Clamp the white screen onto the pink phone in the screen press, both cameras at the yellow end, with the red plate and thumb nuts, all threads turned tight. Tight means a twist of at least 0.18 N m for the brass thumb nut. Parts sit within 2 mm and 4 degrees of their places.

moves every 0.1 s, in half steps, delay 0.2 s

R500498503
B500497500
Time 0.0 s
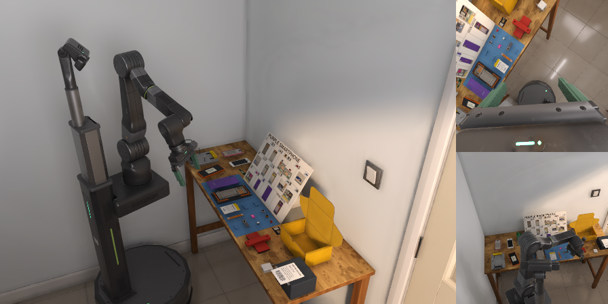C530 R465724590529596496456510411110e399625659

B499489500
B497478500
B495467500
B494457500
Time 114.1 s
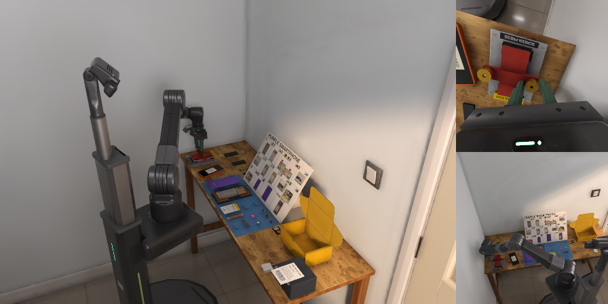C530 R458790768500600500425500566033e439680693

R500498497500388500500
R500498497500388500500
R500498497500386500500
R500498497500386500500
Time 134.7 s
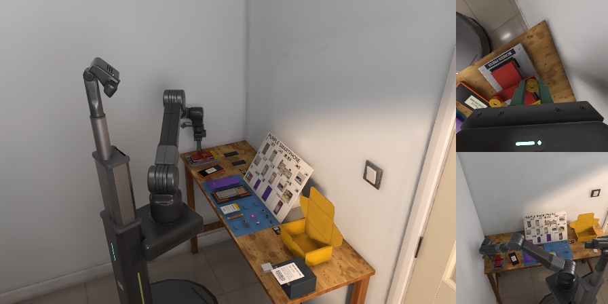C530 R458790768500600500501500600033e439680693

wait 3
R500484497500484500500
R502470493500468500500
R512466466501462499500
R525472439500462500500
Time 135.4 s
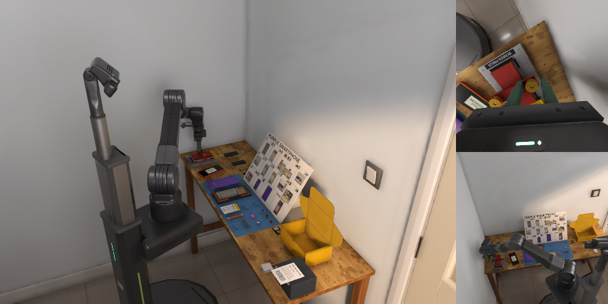C530 R458789768500600500497500600037e439679693

R534482419500462500500
R535496415500460500500
R526514429499460499500
R519526452499462499500
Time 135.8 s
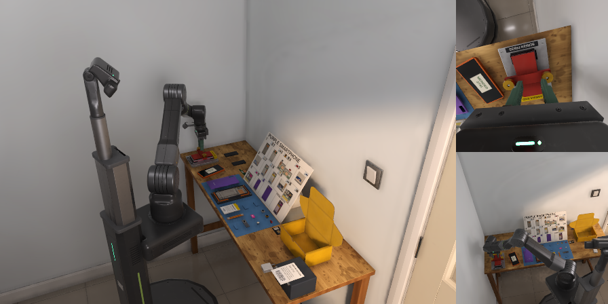C530 R463783758500600500469500595037e442669686

R508528476500462500500
R503522492500458500497
R500512497500434500500
R499502499500408500500
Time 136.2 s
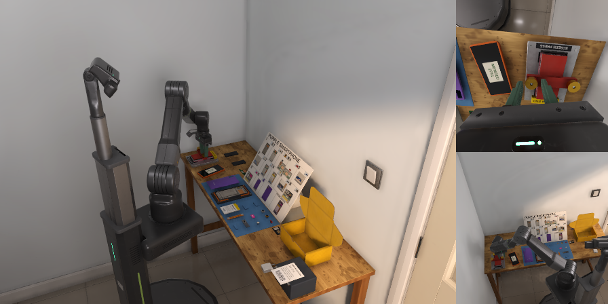C530 R468788747500600500442500582037e444666683

R499498499500398500500
R499498499500396500500
R500498497500394500500
R500498497500394500481
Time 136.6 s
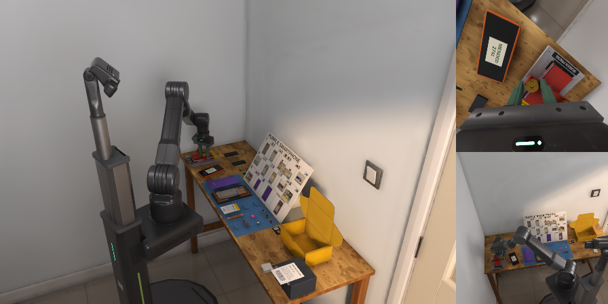C530 R467790747500600500406500534034e444667684

R500498497500394500500
R500498497500408500500
R500498497500478500500
R500498497500556500500
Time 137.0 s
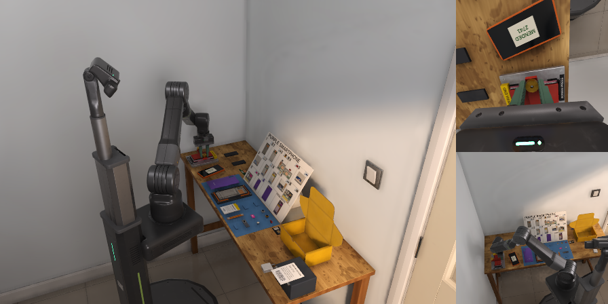C530 R467790747500600500409500458025e444667684

R500498497500596500500
R500498497500604500500
R500498497500604500500
R500498497500604500500
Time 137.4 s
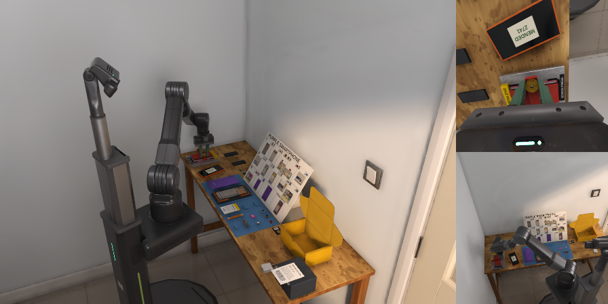C530 R467790747500600500401500487025e444667684

R500498497500604500500
R500498497501604499500
R500498497501606499500
R499498499500606500500
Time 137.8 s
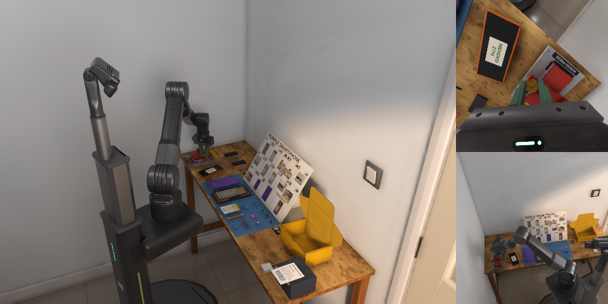C530 R467790747500600500414500551025e444667684

R500498500500606500500
R501498499500606500500
R499498499501606501500
R499498499503606500500
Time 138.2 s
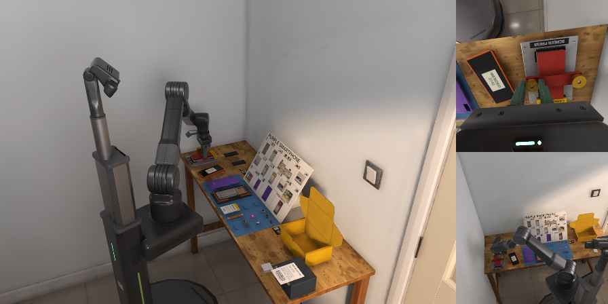C530 R468790747500600499472501596026e444667684

R499496499501606499500
R499496499500600500500
R501498499500562500500
R501498499500526500500
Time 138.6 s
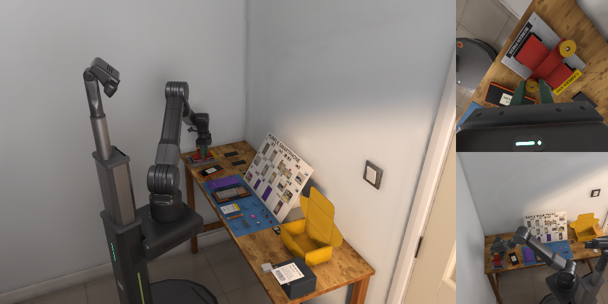C530 R467790747500600500547500588026e444667684

hold
hold
R500498497501530499500
R500498497501560499500
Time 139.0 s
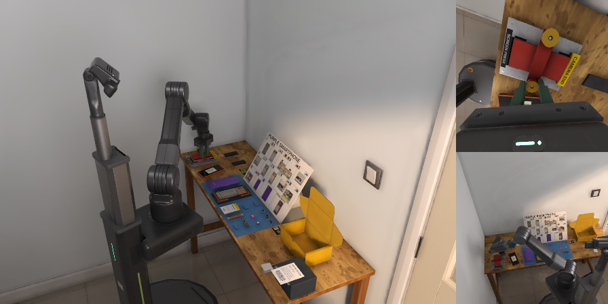C530 R467790747500600499569500572025e444667684

R500498497500572500500
R500498497500570500500
R500498497500564500500
R500498497500552500511
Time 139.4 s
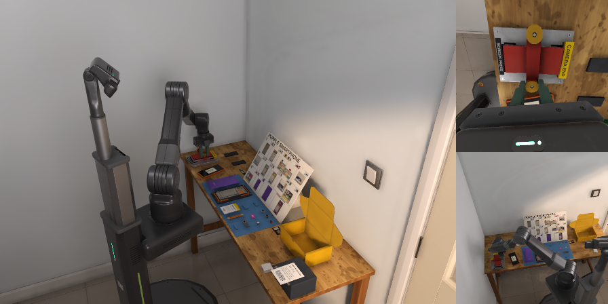C530 R467790747500600500589500546026e444667684

R500498497501532499500
hold
hold
hold
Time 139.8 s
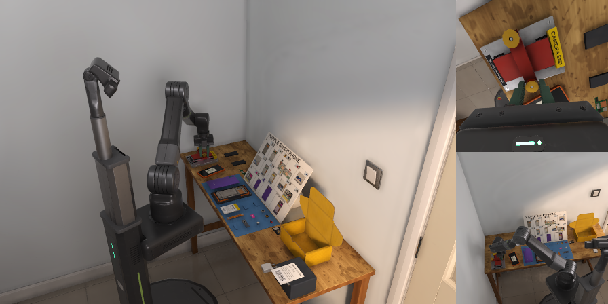C530 R467790747501600500599499510037e444667684

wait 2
R500480500501500501513
R500462500504500502533
R500452497514500500500
R500452497527500502500
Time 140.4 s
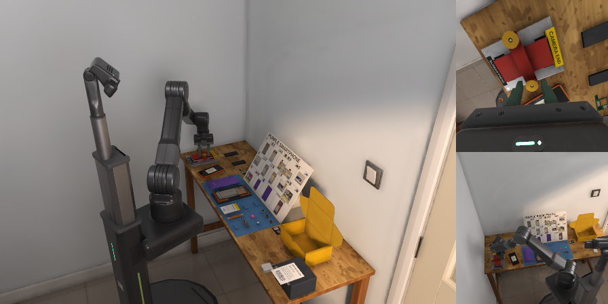C530 R468787747500600501600500510037e444666684

R500452500534500504500
R500458500537500504500
R500460500538500503500
R500460500538500503500
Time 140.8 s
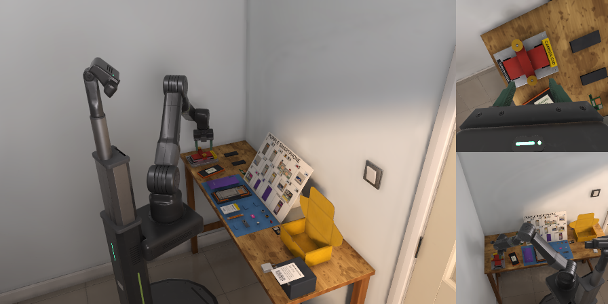C530 R467777748498598520600500510070e444656675

R499458499539500504500
R499460499539500504500
R500462500534500504500
R500466500527500502500
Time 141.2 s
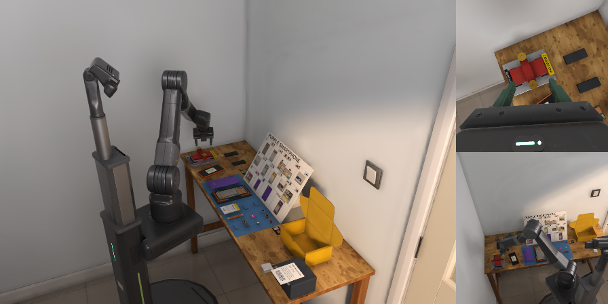C530 R467768748495586551600500510070e446646663

R500476497520500501500
R500484497514500500500
hold
hold
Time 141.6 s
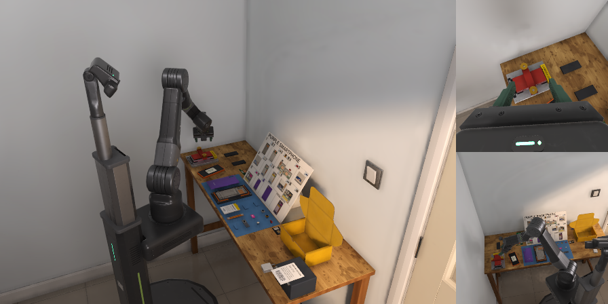C530 R467763748495578563600499509070e447643659

R500498497
hold
hold
hold
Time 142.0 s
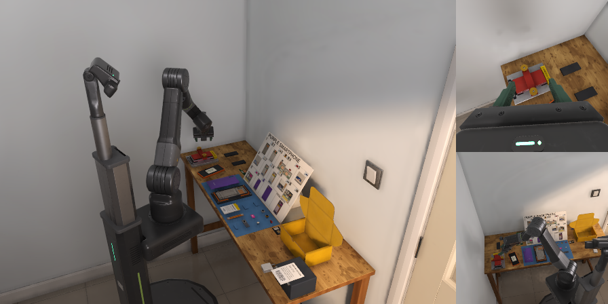C530 R467763748494577564600499510070e448643659

hold
hold
hold
hold
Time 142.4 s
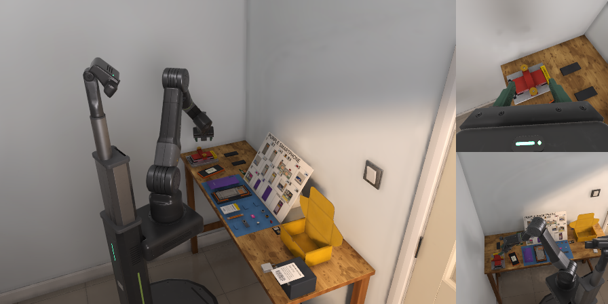C530 R467763748494577564600500510070e448643659

done
